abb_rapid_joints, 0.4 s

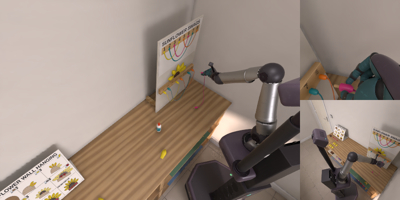R joints -12 26 1 109 65 -22 10, 646 91 1144, 58 42 -70, 59 -81 -1, 4, tips 16 33 124, 16 61 125, 6 44 67, -10 42 60, -22 41 55. Torso joints 801. Base. Camera -260 687 2096, 61 -12 -79, -20 -98 -1
MoveAbsJ [-11.9,26.5,1.1,109.3,64.7,-21.5,9.9], vmax, fine, tool0;
g_MoveTo 4.2;
Set_thumb [16.3,33.4,123.8];
Set_index [15.5,61.1,124.7];
Set_middle [6.1,44.2,67.5];
Set_ring [-10.0,41.7,60.4];
Set_little [-21.7,40.7,54.6];
Set_torso [801.4];
Set_base [0.0,0.0,0.0];

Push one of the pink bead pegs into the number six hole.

MoveAbsJ [-20.2,41.6,4.3,96.9,75.9,-33.6,7.2], vmax, fine, tool0;
g_MoveTo 0.0;
Set_thumb [16.6,36.4,123.0];
Set_index [15.6,58.0,123.8];
Set_middle [6.4,44.0,67.3];
Set_ring [-10.2,41.7,60.1];
Set_little [-21.3,40.7,54.0];
